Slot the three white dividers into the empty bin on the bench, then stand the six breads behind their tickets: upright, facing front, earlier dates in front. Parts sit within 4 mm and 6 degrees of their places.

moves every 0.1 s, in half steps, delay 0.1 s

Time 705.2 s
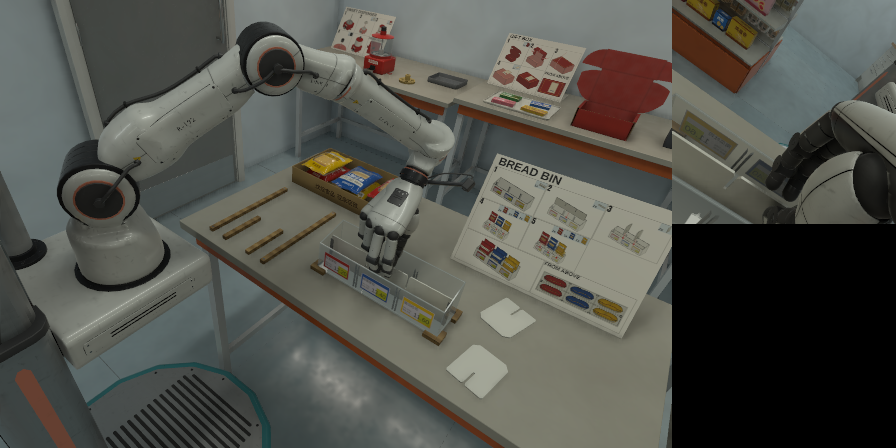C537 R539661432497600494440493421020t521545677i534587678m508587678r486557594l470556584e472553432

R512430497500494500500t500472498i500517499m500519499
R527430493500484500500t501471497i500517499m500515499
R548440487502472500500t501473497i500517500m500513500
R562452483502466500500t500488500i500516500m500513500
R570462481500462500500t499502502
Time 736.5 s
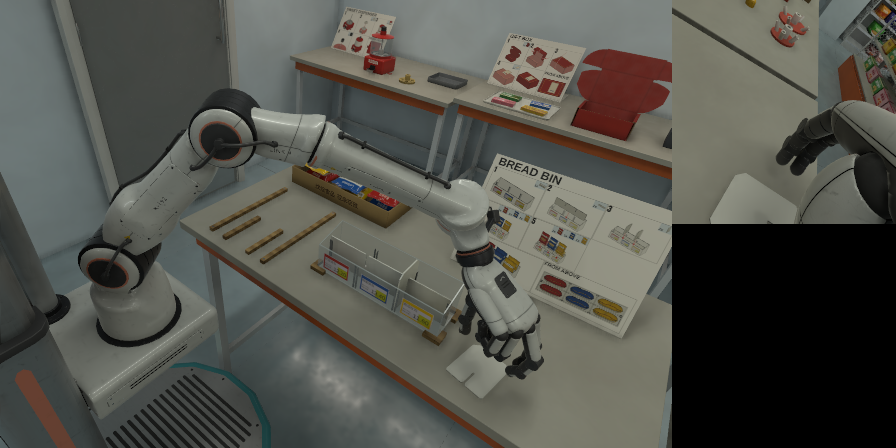C537 R585664381500600500566500425090t521511676i534622678m509622678r486557594l470555584e460572403

hold
R496498502
hold
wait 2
R496514500
R492532499
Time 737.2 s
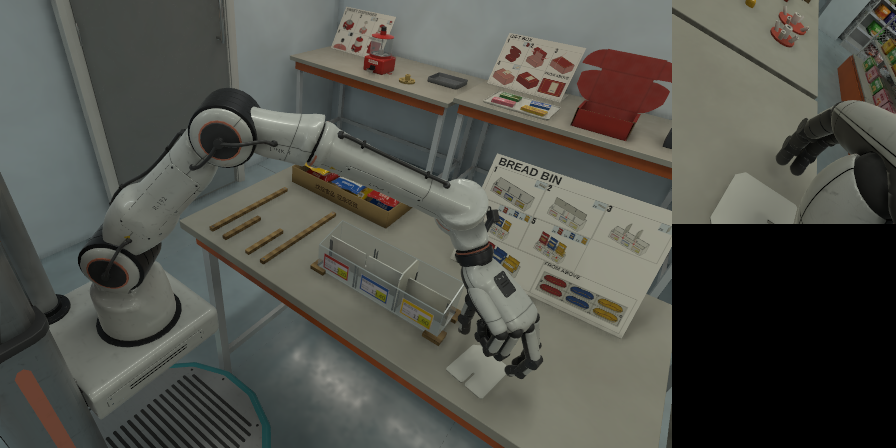C537 R585665381500600500566500425090t521511676i534622678m509622678r486557594l470555584e460572403

R490550497500500502500
R492554497
R494546499
R496530502
R498512502
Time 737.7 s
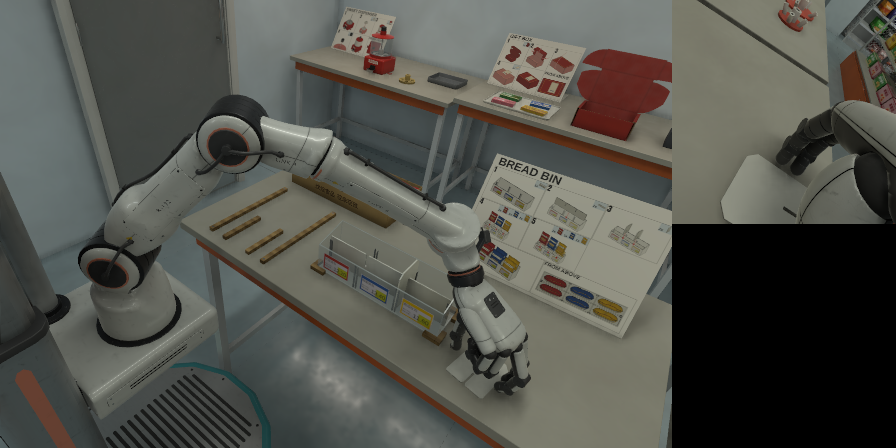C537 R583678380499600500566500425090t521511676i534622678m509622678r486557594l470555584e462574403

hold
hold
Rt500507500i500494500m500495500
hold
Rt500507500
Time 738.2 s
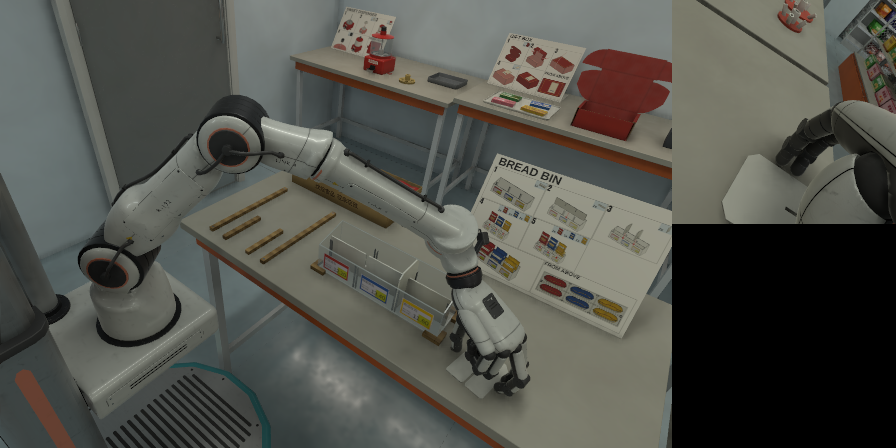C537 R584678380500600499566499425084t521514677i534620678m509620677r486557594l470555584e463574403

Rt500505500i500495500m500496500
Ri500495500m500496500
Rt500503500i500495500m500496500
Rt500504500i500495500m500496500
Ri500495500m500496500
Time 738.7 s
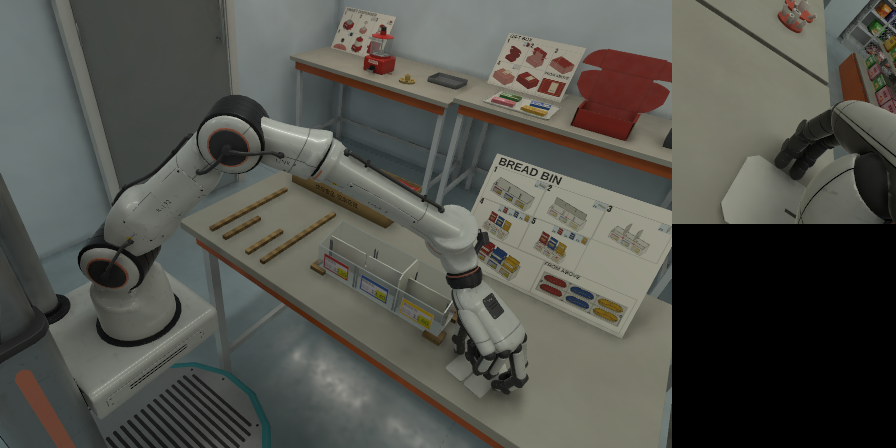C537 R584678380500600499566499425074t521520677i534616678m509614677r486557594l470555584e463574403

Rt500504500i500495500m500496500
Rt500504500i500495500m500496500
Rt500504500i500495500m500496500
Rt500504500i500495500m500496500
Rt500504500i500495500m500496500
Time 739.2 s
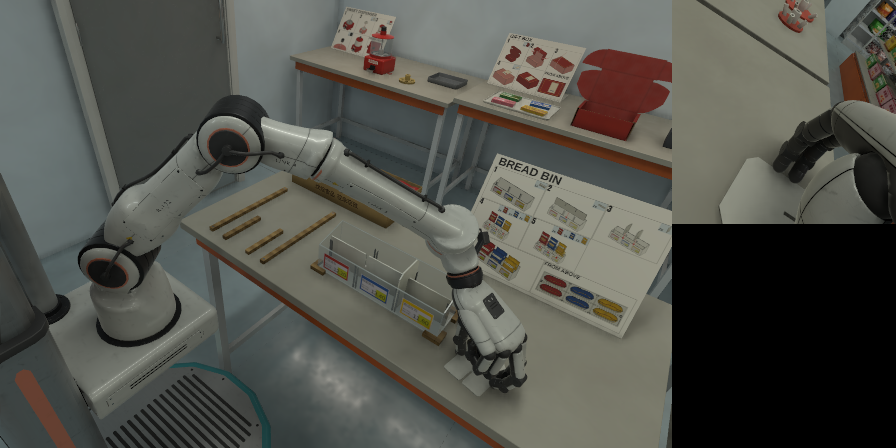C537 R584678380500600499566500425065t521524677i534610678m508610677r486557594l470555584e463574403

Rt500499500i500495500m500501500
Ri500495500
Ri500495500
Ri499500500
Rt501505500i499499500m500498500r500500499
Rt501510499i499497500m500496500r500500496l500501497
Rt501513498i500495499m500495499l501501496
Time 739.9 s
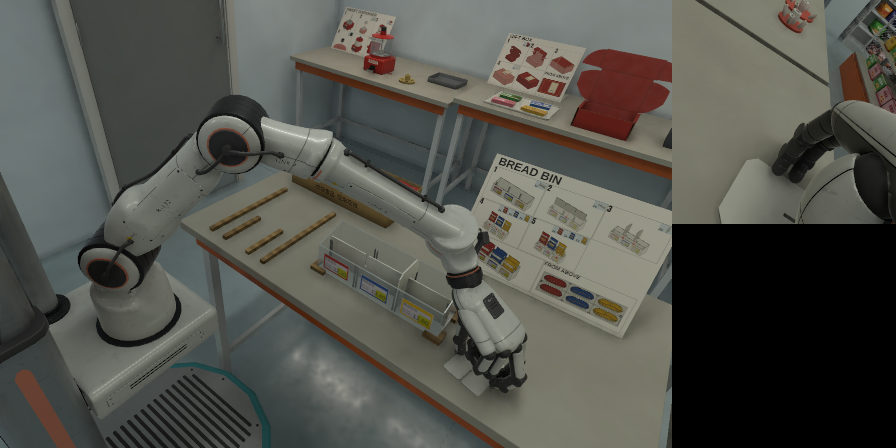C537 R584678380500600499566499425063t521523677i534605678m508609677r486557594l470555584e463574403

R496506500r500500496
Rr500500496l501501496
Rr500500496
Rt502512499r500501496l501501497
Rr500501496l500501497
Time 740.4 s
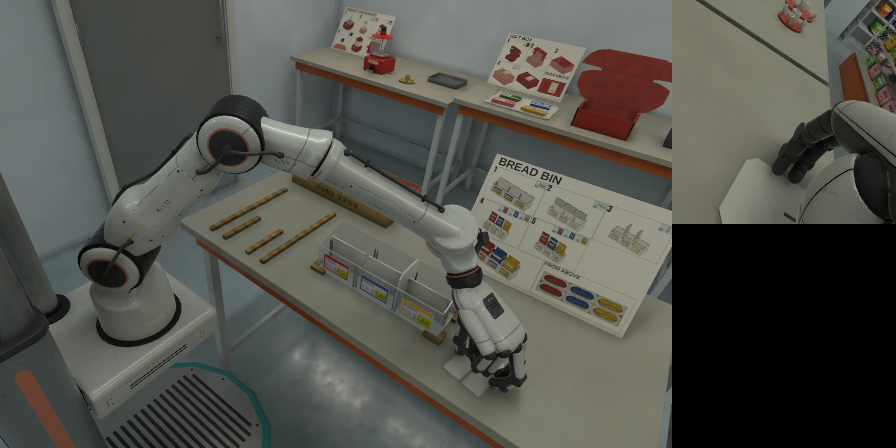C537 R584678380500600499566499425062t520523676i534605678m509609677r486557587l470557578e463574403

R496500500
R496492500r500501496l500501497
R496470502502502500500
R496440502502504500500r500501497l500501497
R490424501504512498500
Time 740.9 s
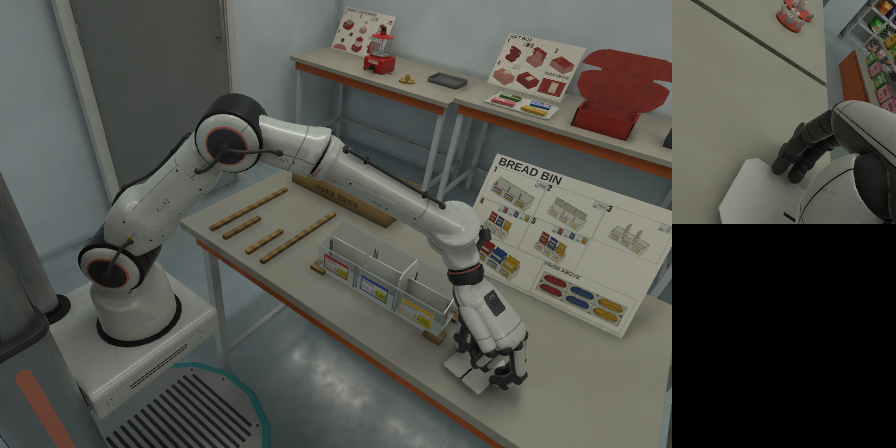C537 R583674380500600500566500424062t520524677i534606678m509609677r486558582l469559574e462574403

R482426500508524499500r499502498
R476432501512532499500
R474434503512534499500
R472436501512534501500
R472434501512534501500
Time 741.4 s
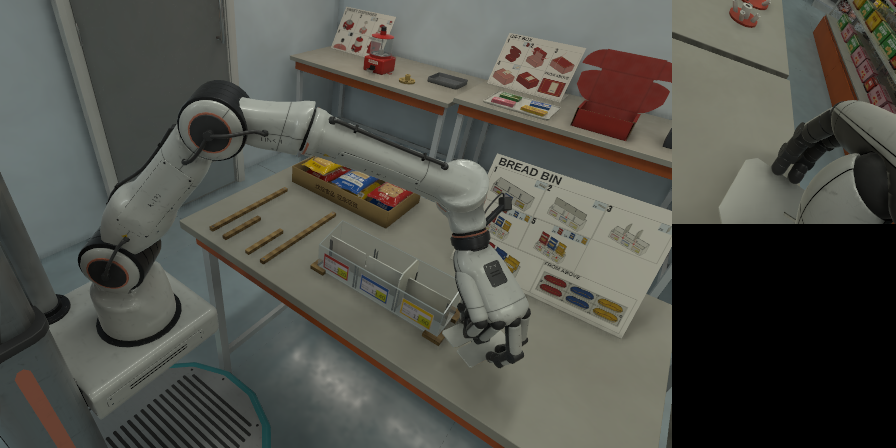C537 R578655381503600509544507411062t520524677i534606678m509609677r486560579l469559572e456569404

R472436501512534499500
R472436503512534499500
R472438503514534501500
R470444503512536501500
R468450501512536501500
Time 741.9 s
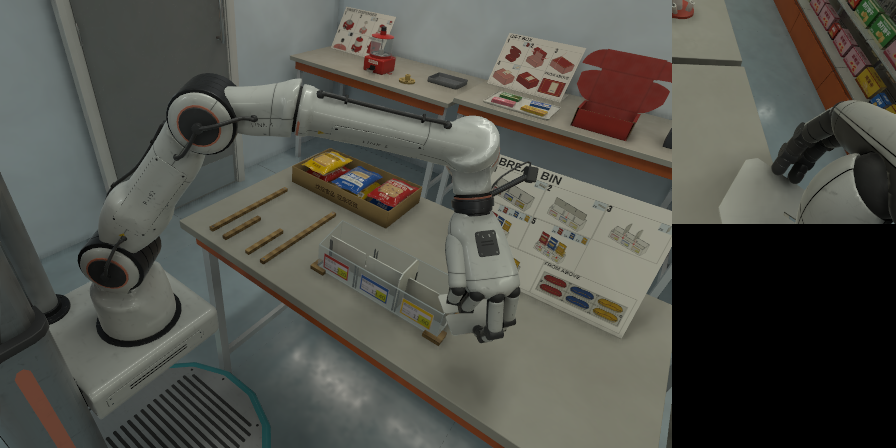C537 R571639382509598519513518403062t520524677i534606678m509609677r486560579l469559572e453567403

R468454503510534501500
R468460503510534503500
R465468504510536503500
R465474504508536503500
R463478504508536503500
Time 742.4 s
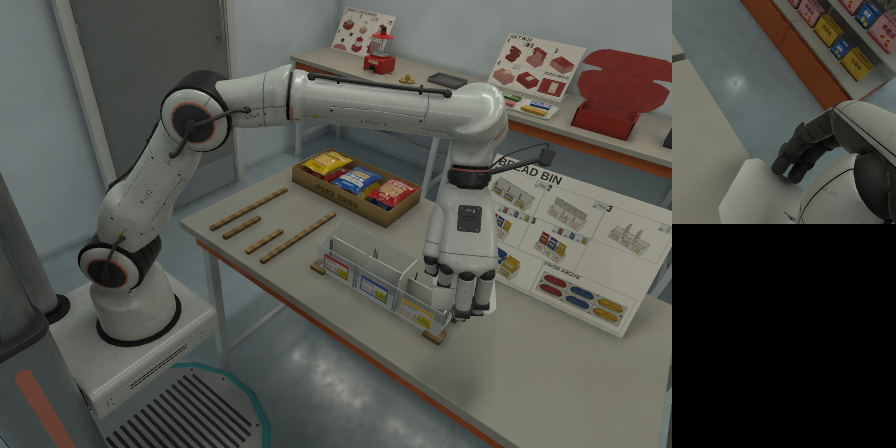C537 R563628383517596524480527406062t520524677i534606678m509609677r486560579l469559572e451566403

R463480504508536503500
R463480504508536503500
R463480504508536505500
R463484504508536505500
R463488504508536505500
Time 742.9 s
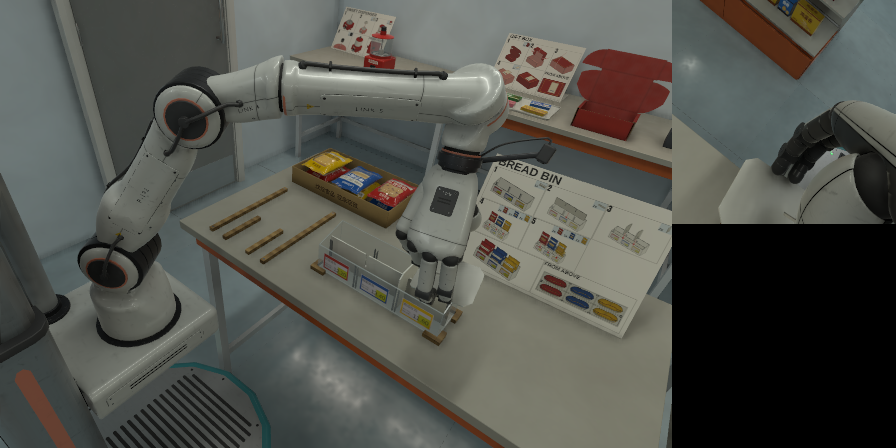C537 R554623384524594523450532420062t520524677i534606678m509609677r486560579l469559572e449564403

R463490506506536505500
R463494506505536507500
R463500506505536507500
R465504506505536507500
R463506506505536509500
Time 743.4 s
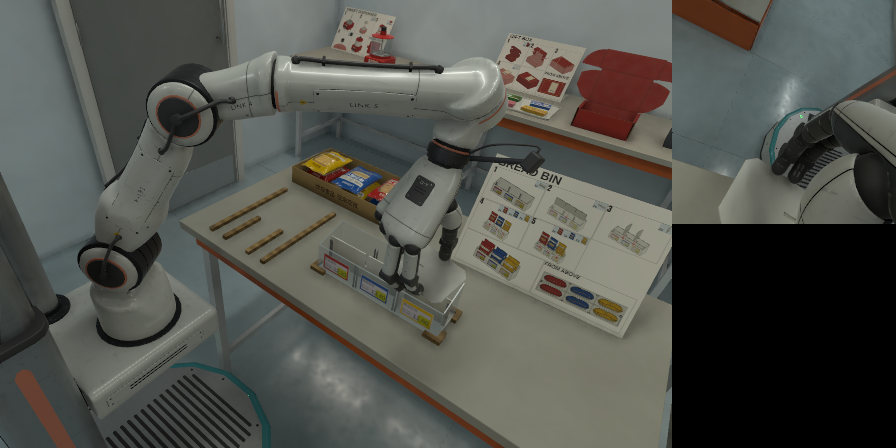C537 R545621385529594519425534444062t520524677i534606678m509609677r486560579l469559572e447563402

R463510506503536508500
R465512504503536508500
R465512506503536510500
R465512506503536510500
R465516506503536508500
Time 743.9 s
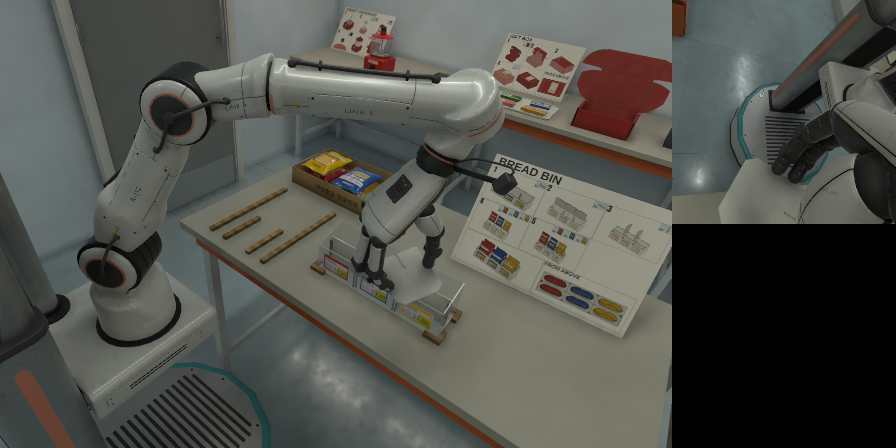C537 R536624386527595512408530474062t520524677i534606678m509609677r486560579l469559572e445562401

R465524504503536510500
R467530505503534510500
R471536507503534512500
R471540507503534512500
R471548505502534514500
